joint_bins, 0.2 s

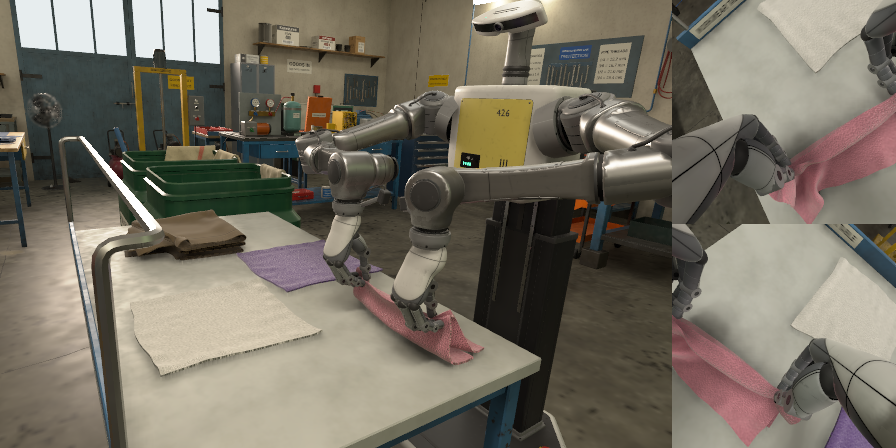R joints 69 25 -70 101 74 -92 86, 533 46 880, -61 0 -79, 79 0 -61, 0, tips 18 47 132, 18 63 135, 5 60 135, -11 56 131. L joints 63 64 -74 117 79 -79 67, 533 244 880, -60 0 -80, -80 -1 60, 0, tips 18 -46 133, 19 -64 136, 6 -61 135, -11 -56 131. Torso joints 720. Base. Camera 1075 747 1236, -53 -80 -26, -84 54 4

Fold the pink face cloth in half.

128 124 128 110 132 131 114 0 128 128 128 128 128 128 128 128 128 128 128 128 130 119 128 109 136 126 116 0 128 128 128 128 128 128 128 128 128 128 128 128 128 128 128 128
